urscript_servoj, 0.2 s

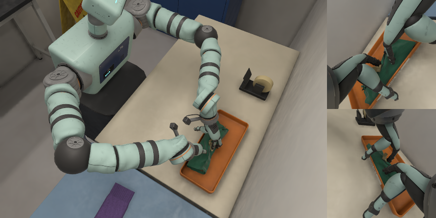R joints 114 64 -106 96 133 -48 28, 550 -125 47, -39 14 -91, 80 55 -26, 81, tips 10 -25 96, 18 94 102, 4 97 104. L joints 104 27 -76 74 101 -90 87, 586 -51 46, -28 3 -96, -94 20 28, 81, tips 13 10 103, 18 -88 105, 4 -90 105. Torso joints 149. Base. Camera 654 -457 883, -28 44 -85, 85 52 -1
servoj([1.9826, 1.1100, -1.8554, 1.6782, 2.3264, -0.8353, 0.4849]) # right
rq_move(0) # right
set_thumb([0.010, -0.025, 0.096]) # right
set_index([0.018, 0.094, 0.102]) # right
set_middle([0.004, 0.097, 0.104]) # right
servoj([1.8124, 0.4691, -1.3345, 1.2948, 1.7684, -1.5672, 1.5148]) # left
rq_move(0) # left
set_thumb([0.013, 0.010, 0.103]) # left
set_index([0.018, -0.088, 0.105]) # left
set_middle([0.004, -0.090, 0.105]) # left
set_torso([0.149])
set_base([0.000, 0.000, 0.0000])

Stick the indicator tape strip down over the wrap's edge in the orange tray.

servoj([1.9777, 1.1055, -1.8517, 1.6669, 2.3317, -0.8399, 0.4786]) # right
set_index([0.018, 0.095, 0.102]) # right
servoj([1.8110, 0.4706, -1.3353, 1.2988, 1.7669, -1.5663, 1.5168]) # left
set_index([0.018, -0.090, 0.104]) # left
set_base([0.000, 0.000, -0.0001])
